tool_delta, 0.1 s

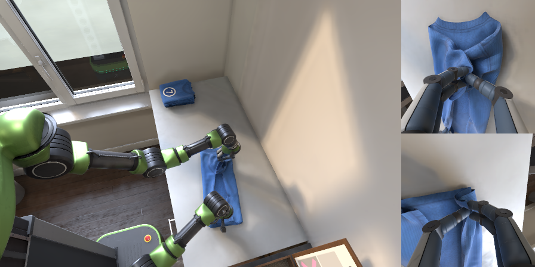R 66 1094 248, -29 96 -3, -95 -29 -9, 0, tips 0 -5 141, 12 7 144, -12 8 144. L 126 1062 548, -27 96 -1, 96 27 2, 0, tips 0 4 141, 12 -7 144, -12 -6 144. Base. Camera 1925, 0 83 56, 100 -1 0

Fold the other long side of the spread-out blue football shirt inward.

R500499503498499500500t500512494i500489495m500488495 L500505511501500501500t500489495i500512495m500510495
